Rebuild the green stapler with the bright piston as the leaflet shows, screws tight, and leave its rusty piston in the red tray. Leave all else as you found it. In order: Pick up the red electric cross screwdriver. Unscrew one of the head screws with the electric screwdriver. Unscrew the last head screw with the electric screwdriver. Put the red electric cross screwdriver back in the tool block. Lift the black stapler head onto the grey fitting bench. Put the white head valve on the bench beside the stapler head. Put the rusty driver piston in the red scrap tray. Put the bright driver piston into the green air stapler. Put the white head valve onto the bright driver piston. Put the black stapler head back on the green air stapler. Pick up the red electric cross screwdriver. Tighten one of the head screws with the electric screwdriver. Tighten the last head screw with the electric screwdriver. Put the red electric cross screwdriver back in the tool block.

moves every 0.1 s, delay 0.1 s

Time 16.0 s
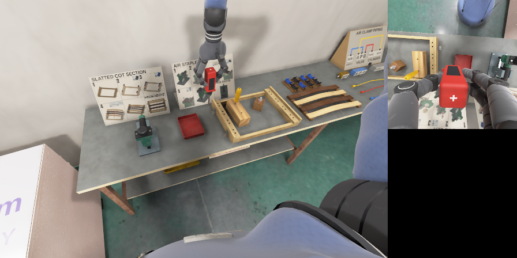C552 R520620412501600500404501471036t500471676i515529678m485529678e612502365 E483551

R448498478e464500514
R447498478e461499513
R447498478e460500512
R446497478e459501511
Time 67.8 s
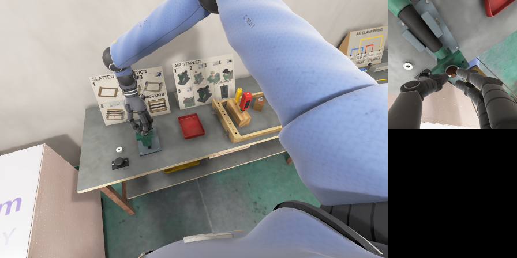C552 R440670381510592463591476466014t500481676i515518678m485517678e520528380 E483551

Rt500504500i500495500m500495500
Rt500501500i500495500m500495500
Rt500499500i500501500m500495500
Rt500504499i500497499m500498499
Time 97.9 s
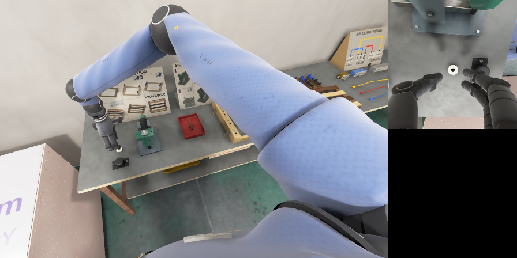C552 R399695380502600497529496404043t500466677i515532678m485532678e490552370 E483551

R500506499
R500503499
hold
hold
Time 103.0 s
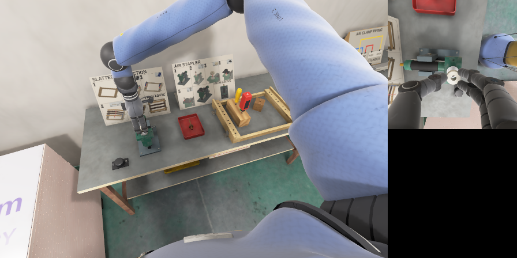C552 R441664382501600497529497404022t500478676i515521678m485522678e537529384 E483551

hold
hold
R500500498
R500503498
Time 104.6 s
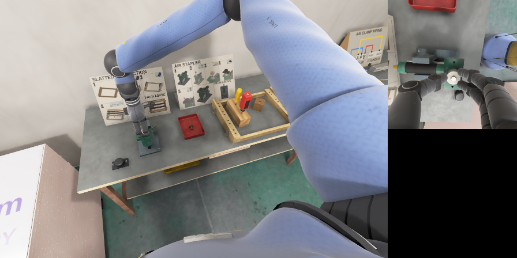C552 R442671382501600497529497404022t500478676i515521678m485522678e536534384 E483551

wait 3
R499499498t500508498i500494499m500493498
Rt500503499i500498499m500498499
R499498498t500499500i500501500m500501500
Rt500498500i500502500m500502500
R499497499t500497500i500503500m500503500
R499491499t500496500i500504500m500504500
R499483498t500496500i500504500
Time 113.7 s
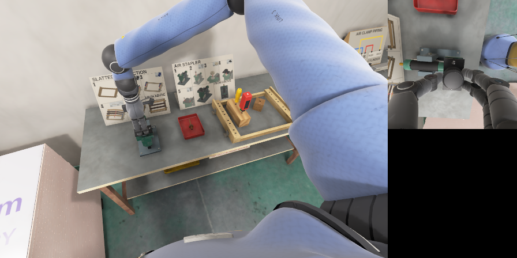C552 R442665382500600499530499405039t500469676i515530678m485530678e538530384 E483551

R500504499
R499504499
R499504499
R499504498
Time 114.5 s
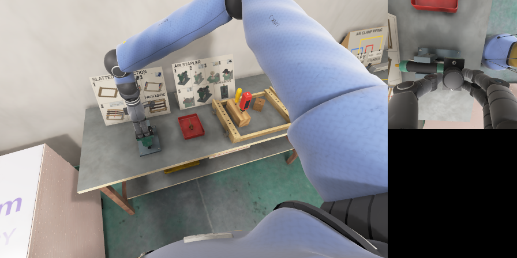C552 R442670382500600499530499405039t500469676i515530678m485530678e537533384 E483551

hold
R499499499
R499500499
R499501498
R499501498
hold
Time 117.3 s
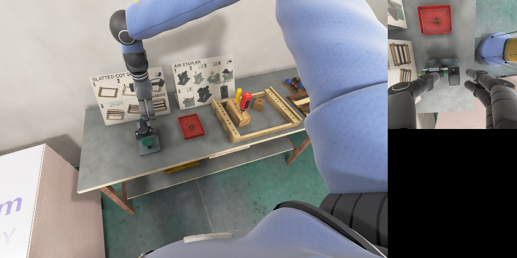C552 R457642388499600500515500401057t500459676i515539678m485539678e558516383 E483551

R550499519500519499500e547503497
R551499519500520499500e548503495
R550498518500520500500e546507494
R550498519500519500500e548506492
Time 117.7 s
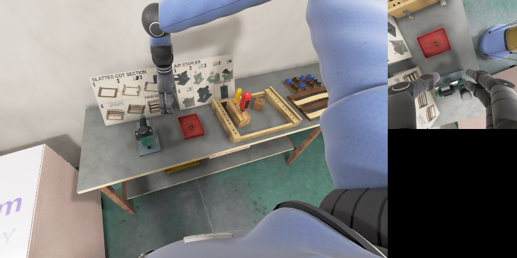C552 R479641396500600500486500401057t500459676i515539678m485539678e579517380 E483551

R551499519500519499500e545507491
R551499519500520499500e543508490
R550499519500520499500e543506488
R550499520500519499500e541506487
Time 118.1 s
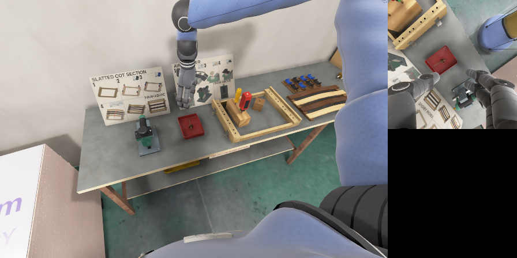C552 R501641405499600499458499409057t500459676i515539678m485539678e599519376 E483551

R551498519500519499500e540508486
R551498519501520499500e539507485
R551498519501520500500e536509485
R550499519500519500500e533508485
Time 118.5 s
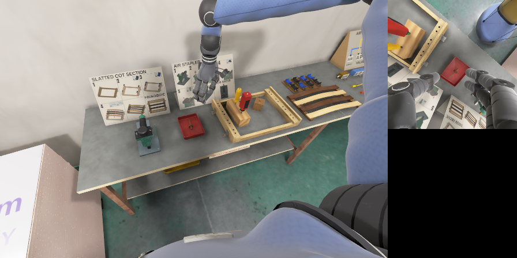C552 R523641413499600500434499425057t500459676i515539678m485539678e616521370 E483551

R550499519500519499500e531508485
R550498519501519499500e528507485
R551498520501519499500
R552498520500518499500
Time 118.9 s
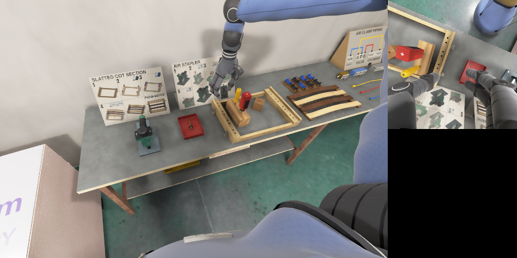C552 R545641422499600500415499447057t500459676i515539678m485539678e630524363 E483551

R552499520500515499500
R551500519501512499500e520506487
R545503516501508499500e516505489
R537505513501504500500e511506493
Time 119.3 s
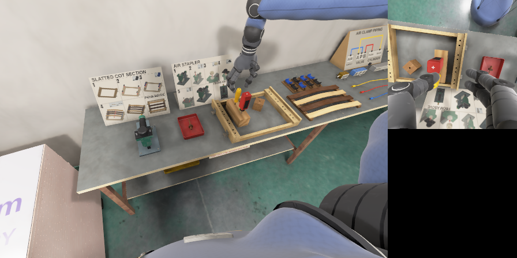C552 R567642431499600500405499467058t500459676i515539678m485539678e640527356 E483551

R523508509
R510509504
R502509500
R499506499500500499500
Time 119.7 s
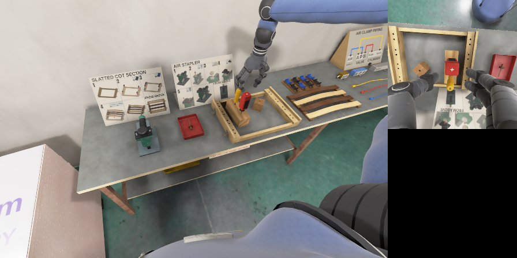C552 R578646435499600500404499471058t500459676i515539678m485539678e644530354 E483551

R499502498
hold
hold
hold
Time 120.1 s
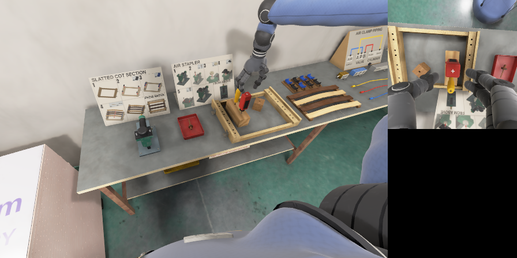C552 R579648435500600500404500471058t500459676i515539678m485539678e644530354 E483551

hold
R499506497
R499515496
R499528496
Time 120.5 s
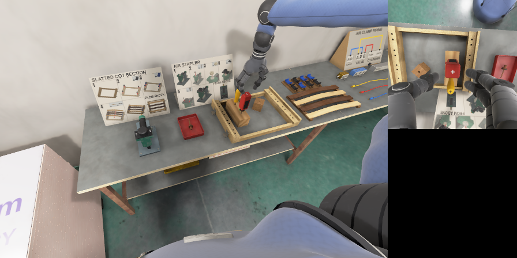C552 R579650435500600500404500471058t500459676i515539678m485539678e644531355 E483551

R499536498
R500538498e494516507
R499532498t500504500i500496500m500496500
R499522498t500505500i500495500m500495500
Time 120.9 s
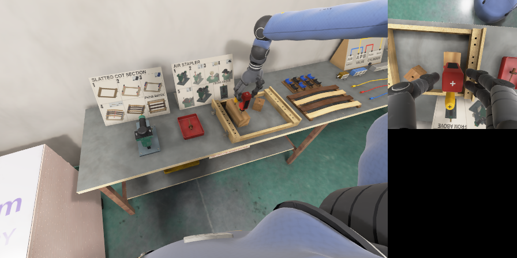C552 R579665434500600499404500471057t500459676i515539678m485539678e642537357 E483551

R500514498t500505500i500495500m500495500
R500508498t500505500i500495500m500495500
R500506498t500505500i500495500m500495500
R499502499t500505500i500495500m500495500
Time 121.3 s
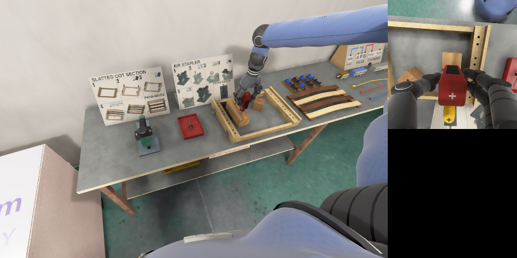C552 R579672434500600500404500471045t500466676i515533678m485533678e641540358 E483551

Rt500505500i500495500m500495500
Rt500499500i500495500m500495500
Rt500505499i500497499m500497499
Rt500516495i500490497m500490497
Rt500527490i500483494m500483494
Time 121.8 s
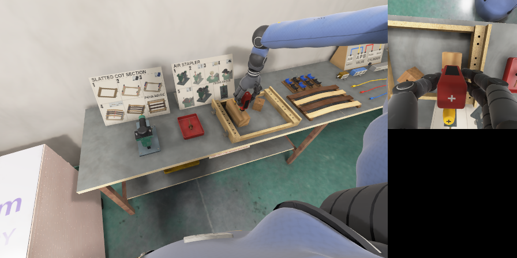C552 R579672434500600500404500471039t500468677i515529678m485529678e641540358 E483551

Rt500528489i500480493m500480493
Ri500479493m500479493
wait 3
R500496499
hold
hold
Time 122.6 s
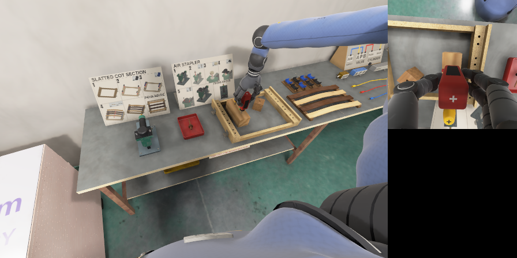C552 R579672434500600500404500471036t500470676i515528678m485528678e641540358 E483551

hold
R499489498
R499479498
R499465498
R499454498e503482495
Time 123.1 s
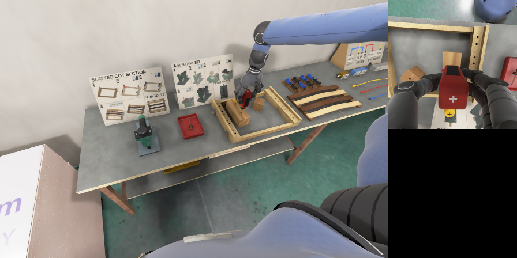C552 R579667434500600500404500471036t500470676i515528678m485528678e642539357 E483551

R499446499e502478495
R499443499e501478495
R499443499e501480495
R498443498e499480496
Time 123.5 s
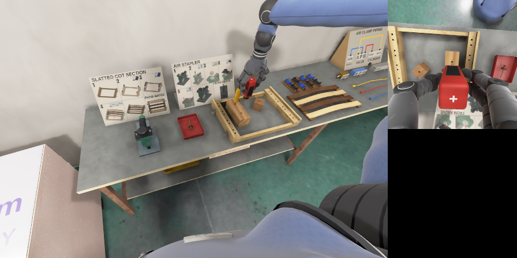C552 R579645434499600501404500471036t500470676i515528678m485528678e645530353 E483551

R492446496e496479498
R482452492e492479501
R468464487e483471505
R456476482e476464507
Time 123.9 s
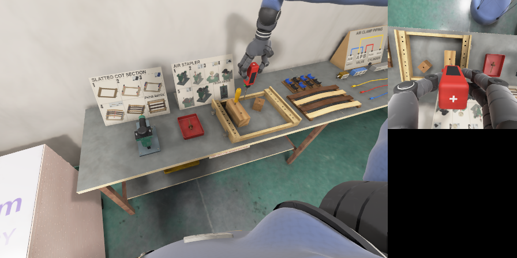C552 R574625433499600501404499471036t500470676i515528678m485528678e644521351 E483551

R450487480e474472510
R449493478e475486513
R449498478e476495515
R449498479e476497515
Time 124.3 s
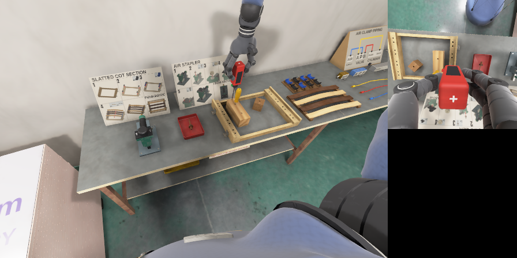C552 R554621425500600500404500471036t500470676i515528678m485528678e635509355 E483551

R449498479e475498515
R449497478e474498515
R448497478e473498515
R448497479e469498516
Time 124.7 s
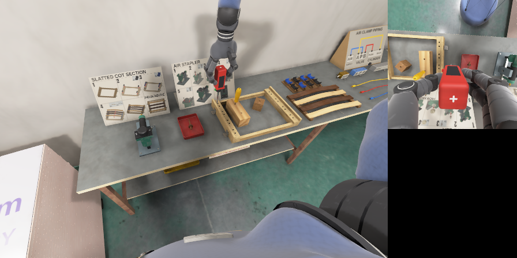C552 R532621416500600500404500471036t500470676i515528678m485528678e623507361 E483551

R448498478499500501500e468498515
R449498479e468498514
R449498479e467499514
R449498479500500501500e465499513
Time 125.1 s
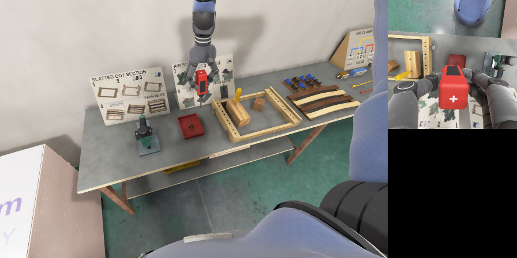C552 R511621408500600500404500471036t500470676i515528678m485528678e609505368 E483551

R449497478e463499512
R449497478e463502512
R449497479e461501511
R449498479499500501500e459501510
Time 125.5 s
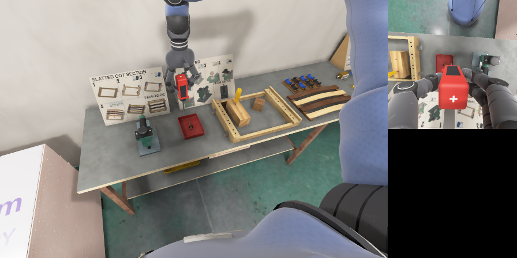C552 R489621400499600500404499471036t500470676i515528678m485529678e592504373 E483551

R449498479e459501508
R449498479500500501500e458502507
R449498479e457503506
R448497479500500501500e456502504
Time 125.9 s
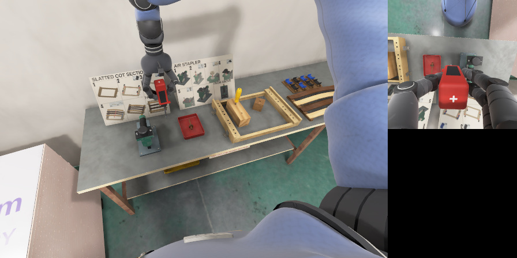C552 R467621392499600499404499471036t500470676i515528678m485529678e573503377 E483551

R449498478e456503503
R450498479e456503501
R451498479e456504500
R455500481e458506499
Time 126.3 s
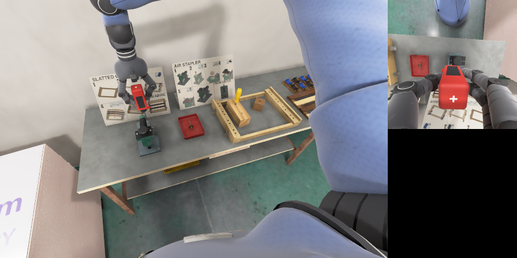C552 R446621384498600499404498471036t500470676i515528678m485529678e553503378 E483551

R466506485e468509500
R479514490e480513502
R491516495e491513503
R498513498e497510503
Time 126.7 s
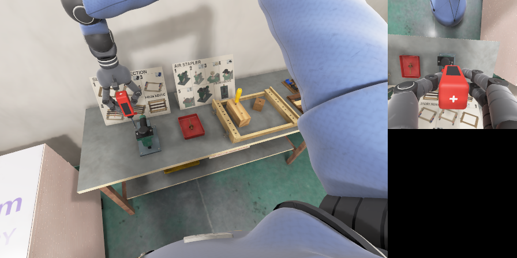C552 R434626379499600499404498471036t500470676i515528678m485529678e539506378 E483551

R500509499
R499505498
R498502498
hold
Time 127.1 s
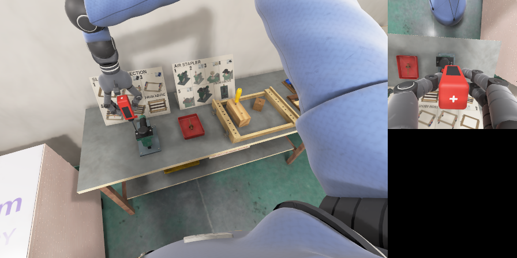C552 R433630379498600499404498471036t500470676i515528678m485529678e538509379 E483551

hold
hold
hold
hold
R500498498
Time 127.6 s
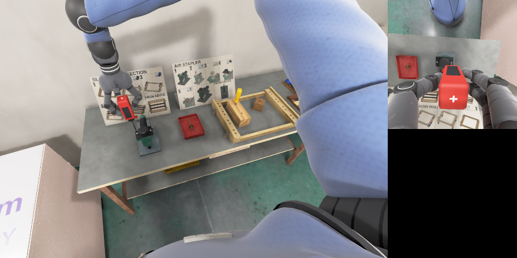C552 R433630379498600499404498471036t500470676i515528678m485529678e538510379 E483551

R500499498
hold
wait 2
R499500498
R499502498
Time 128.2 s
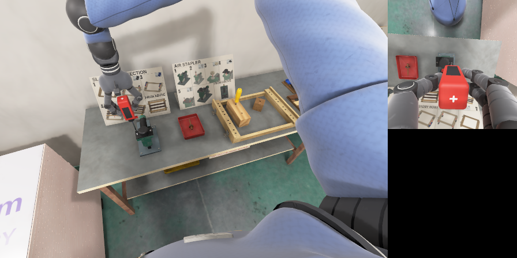C552 R434630379498600499404498471036t500470676i515528678m485529678e538510379 E483551

R499504498
R499504498
R499503498
R499502499
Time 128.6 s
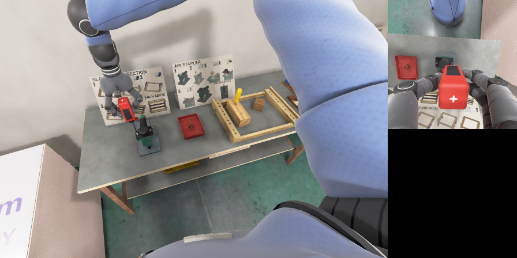C552 R433632379498600499404498471036t500470676i515528678m485529678e538511379 E483551

hold
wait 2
R500501498
R500503498
R500504499
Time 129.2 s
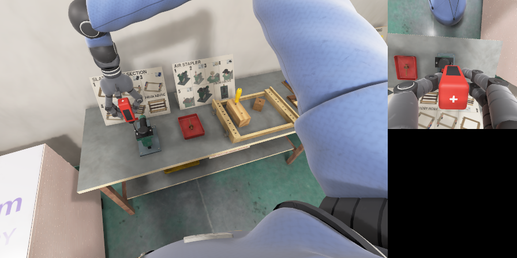C552 R433633379498600499404498471036t500470676i515528678m485529678e537512380 E483551

R499505499500500500500t500526491i500478493m500478493
hold
R500505498
hold
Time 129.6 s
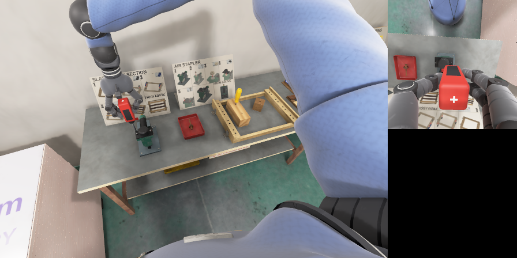C552 R433634379498600499404497471036t500471676i515528678m485529678e537512380 E483551

R500506498
hold
R500505498
hold
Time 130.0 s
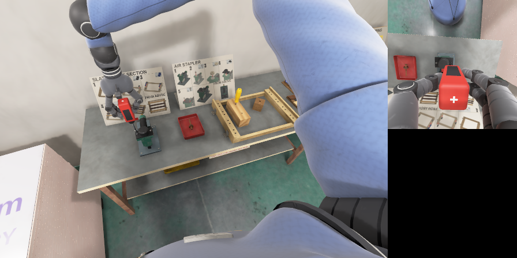C552 R433634379498600499404497471036t500471676i515528678m485529678e537513380 E483551

hold
R500505498
hold
R500505498
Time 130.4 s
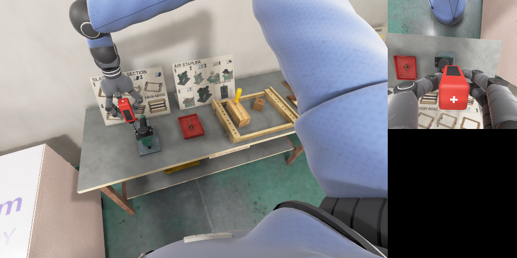C552 R433634379498600499404497471036t500471676i515528678m485529678e537513380 E483551

hold
R500505498
hold
R500506498
